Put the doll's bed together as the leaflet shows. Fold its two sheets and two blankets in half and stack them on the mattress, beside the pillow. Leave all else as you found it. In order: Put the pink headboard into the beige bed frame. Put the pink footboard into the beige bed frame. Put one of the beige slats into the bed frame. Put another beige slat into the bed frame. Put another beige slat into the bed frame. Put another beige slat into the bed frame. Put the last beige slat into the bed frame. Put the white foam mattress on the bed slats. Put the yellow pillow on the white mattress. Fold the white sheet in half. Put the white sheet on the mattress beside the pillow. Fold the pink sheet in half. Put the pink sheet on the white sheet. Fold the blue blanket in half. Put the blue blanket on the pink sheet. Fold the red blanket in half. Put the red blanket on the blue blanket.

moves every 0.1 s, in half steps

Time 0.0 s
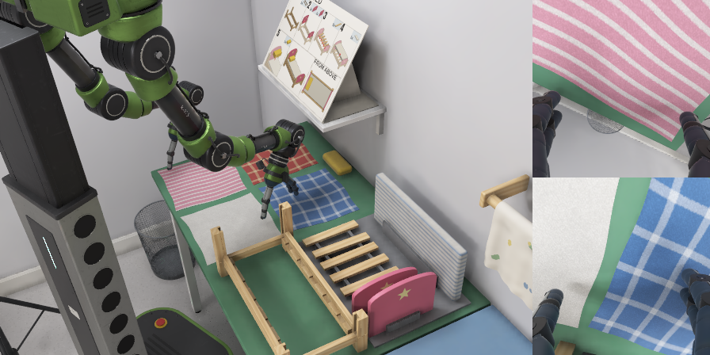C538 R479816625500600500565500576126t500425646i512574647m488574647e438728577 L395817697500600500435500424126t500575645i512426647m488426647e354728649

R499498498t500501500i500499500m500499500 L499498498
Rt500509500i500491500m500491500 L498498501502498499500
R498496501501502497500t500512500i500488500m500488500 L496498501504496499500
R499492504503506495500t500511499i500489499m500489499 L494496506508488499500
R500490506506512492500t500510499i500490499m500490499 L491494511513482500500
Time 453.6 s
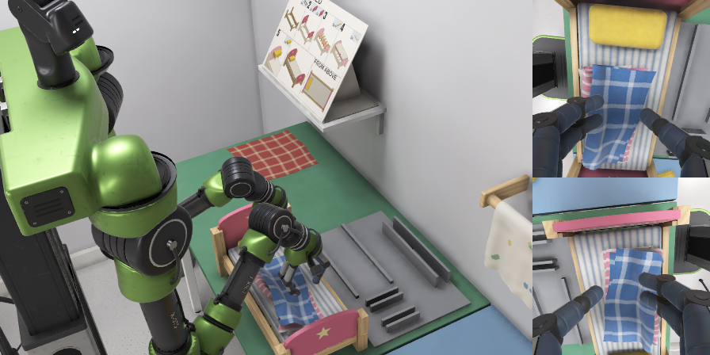C538 R496773498500600500409500458039t500471645i512527646m488528647e433757429 L477773538500600500591500541039t500529646i512473647m488473647e384756529

R501498504 L503498503500498500500
R507498508 L509498508
R518500517 L519498519
R528500527 L528500529500498500500
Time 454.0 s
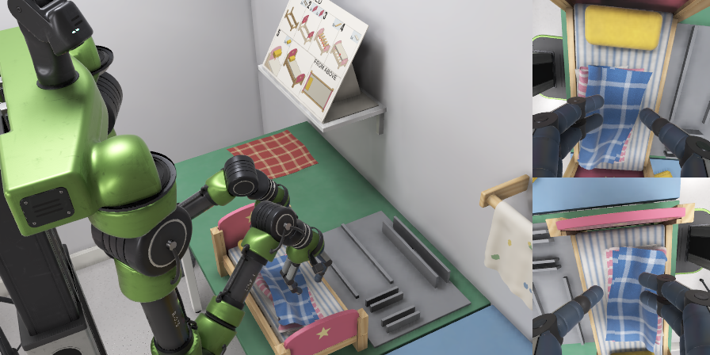C538 R498773500500600500409500458039t500471645i512527646m488528647e435756431 L480773540500600500591500542039t500529646i512473647m488473647e386756529

R540500537 L538500538
R543500543 L543500543502498499500
R547500546 L547500546502496499500
R547500548 L547500548
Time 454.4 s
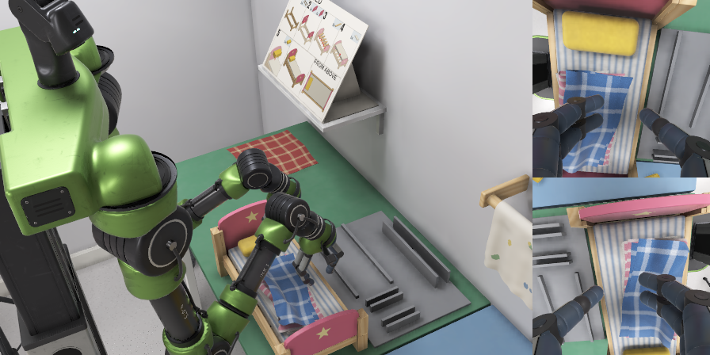C538 R506774507500600500409500458039t500471645i512527646m488528647e440756438 L487774547500600500590500544039t500529646i512473647m488473647e393756530

R549502547 L547502548500496500500
R547506546 L547506548500496500500
R547512546 L547510546
R544516544 L545516546502496499500
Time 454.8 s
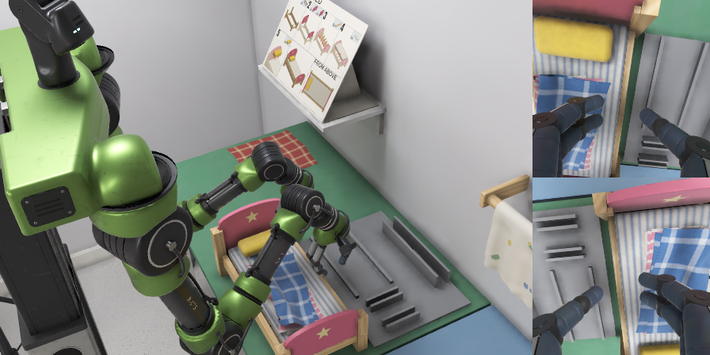C538 R514775515499600500409499458039t500471645i512527646m488528647e447754445 L496775555499600500589501545039t500529646i512473647m488473647e402755532

R543522543 L542522545502496499500
R542526543 L542528543502494499500
R541530541 L542530543
R541532541 L540532544499494498500
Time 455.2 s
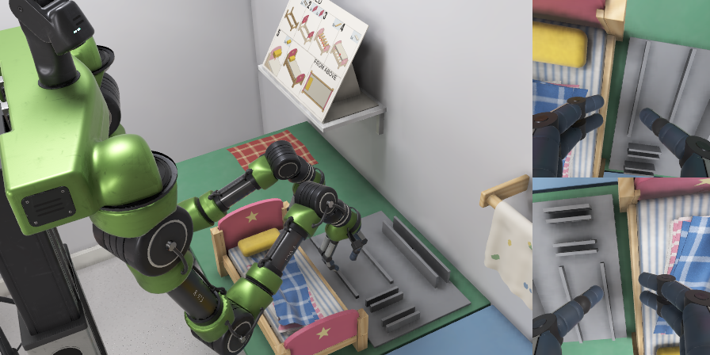C538 R522780522499600500409499458039t500471645i512527646m488528647e452752451 L503780563499600501588500548039t500529646i512473647m488473647e408754534

R541534541 L540532544
R541534541 L539534542499494498500
R541534541 L539534542
R540532539 L539534542502494499500
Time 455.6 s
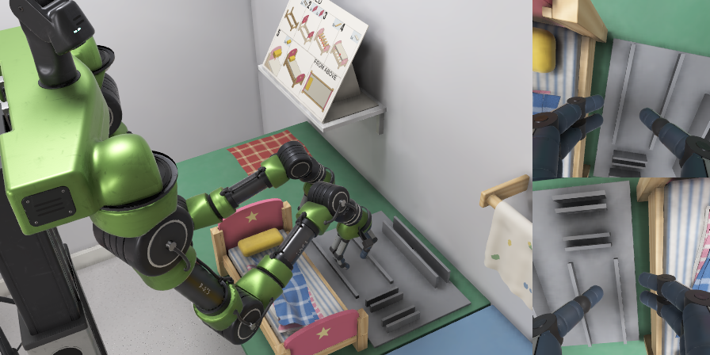C538 R529786529499600500409499458039t500471645i512527646m488528647e457749457 L510786570500600500586500551039t500529646i512473647m488473647e414753537

R538530538 L536530539
R532528534 L532526534502496499500
R523520526 L523520526
R516512516 L516512518
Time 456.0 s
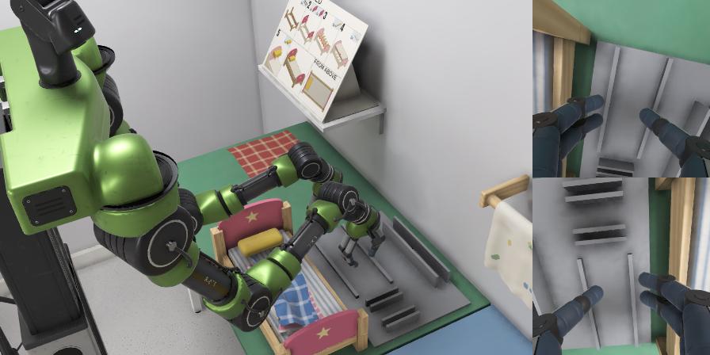C538 R534791535499600500409499458039t500471645i512527646m488528647e462746462 L516790576499600500585500552039t500529646i512473647m488473647e419751540

R507506508 L507506508499498498500
hold
hold
hold
hold
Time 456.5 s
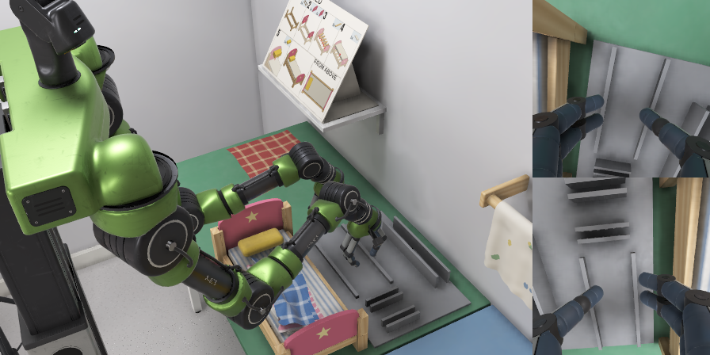C538 R535791536500600500409500458039t500471645i512527646m488528647e463745463 L516791577500600500585500553039t500529646i512473647m488473647e420750540

B500503500
B500509500
R497498499 B500517500
L497500503500500500500 B500523500
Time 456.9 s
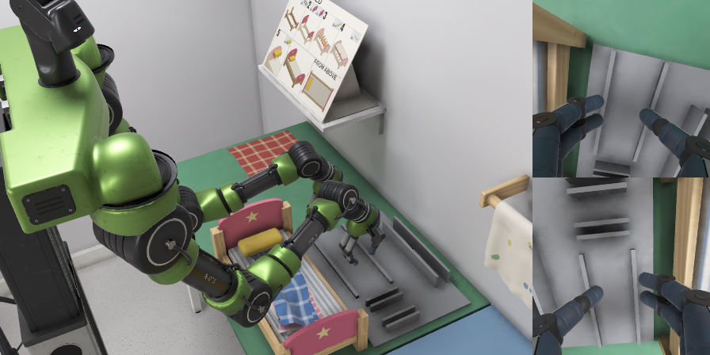C538 R534791538500600501409500458039t500471645i512527646m488528647e461745466 L515791579500600500585500553039t500529646i512473647m488473647e419750544

L496500506 B499529500
B499536500
B500541500
B500546500
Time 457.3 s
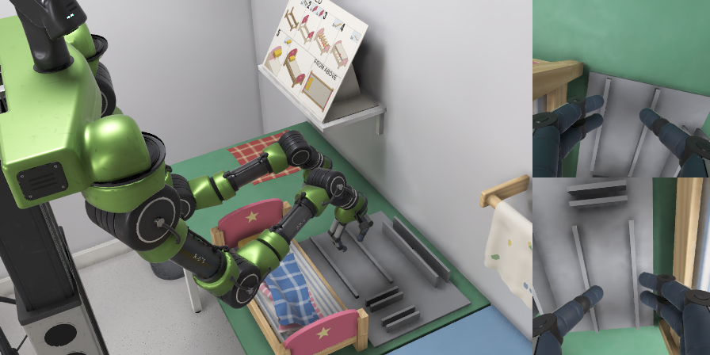C538 R527791552500600500409500458039t500471645i512527646m488528647e455745480 L509791593500600500585500553039t500529646i512473647m488473647e413750557

B499551500
B499555500
B500559500
B499562500
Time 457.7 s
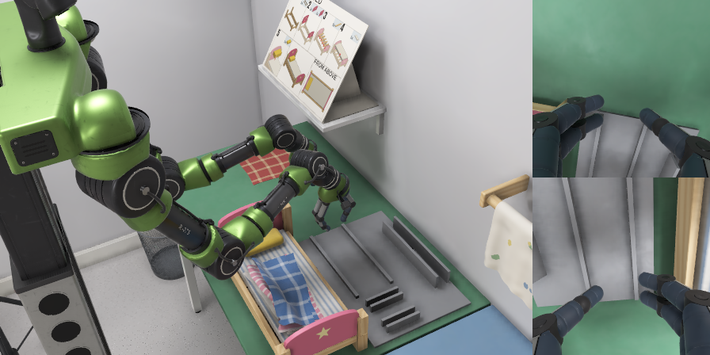C538 R518791574500600500409500458039t500471645i512527646m488528647e445745502 L499791615500600500585500553039t500529646i512473647m488473647e403750579

B499565500
B499566500
B499568500
B499568500
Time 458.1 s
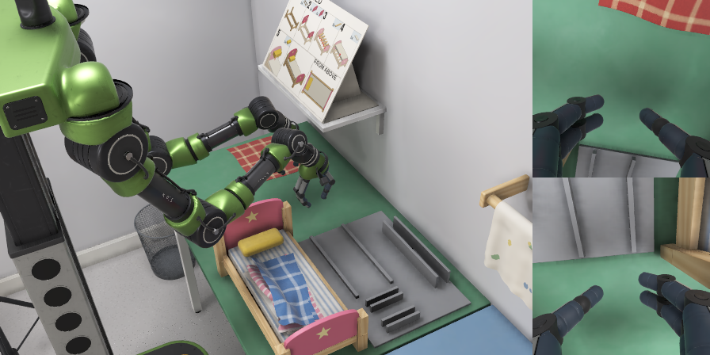C538 R505791601500600500409500458039t500471645i512527646m488528647e433745528 L486791642500600500585500553039t500529646i512473647m488473647e390750605

B500568500
B500568500
B499566500
B499564500
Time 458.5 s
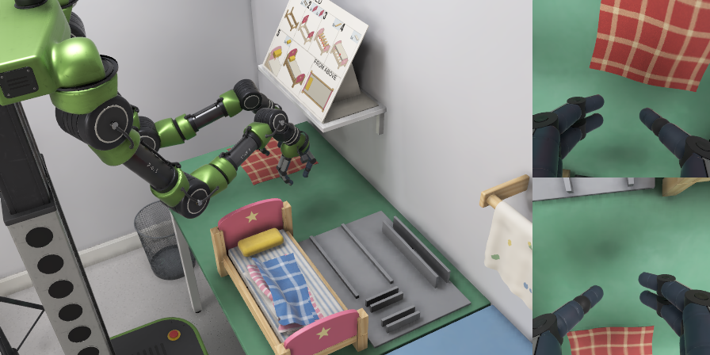C538 R493791628500600500409500458039t500471645i512527646m488528647e421745555 L474791669500600500585500553039t500529646i512473647m488473647e378750632

B499561500
B499558500
B499554500
B500549500
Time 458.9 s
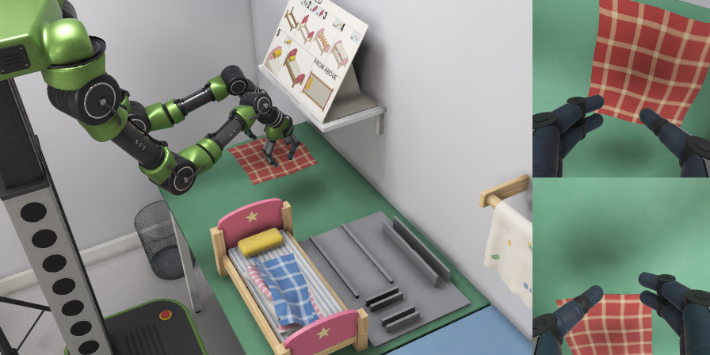C538 R483791649500600500409500458039t500471645i512527646m488528647e410745578 L464791690500600500585500553039t500529646i512473647m488473647e367750656

B500544500
B500539500
B499533500
B499527500
